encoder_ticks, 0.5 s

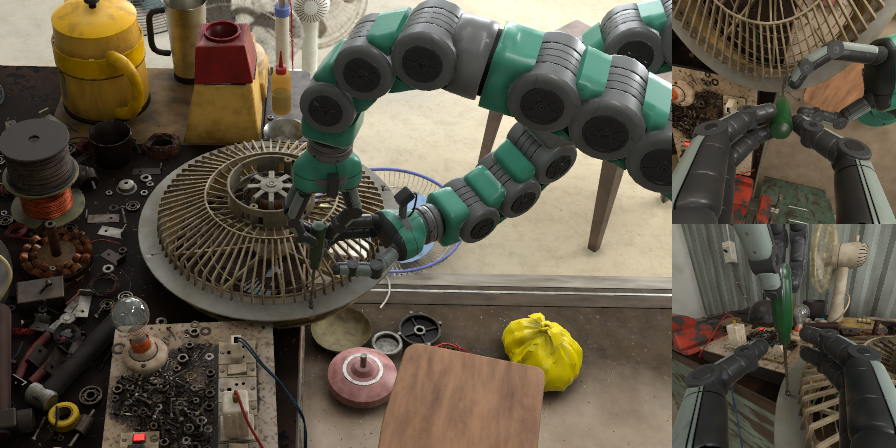R joints -25 20 7 25 141 24 -86, 773 223 158, 64 77 3, 76 -64 3, 31, tips 0 -24 146, 12 23 147, -12 24 147. L joints -2 19 2 7 -4 31 29, 787 246 221, 6 2 -100, -85 -53 -7, 11, tips 0 14 145, 12 -15 145, -12 -14 145. Camera 435 1195 1163, 24 -70 -67, -94 -35 3
1762,2271,2132,2338,3647,2324,1068,31,0,-24,146,12,23,147,-12,24,147,2028,2259,2076,2124,2006,2403,2381,11,0,14,145,12,-15,145,-12,-14,145

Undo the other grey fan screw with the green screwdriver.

1746,2269,2134,2330,3652,2312,1085,31,0,-24,146,12,23,147,-12,24,147,1946,2276,2123,2094,1955,2431,3136,0,0,-10,133,12,8,134,-12,2,139
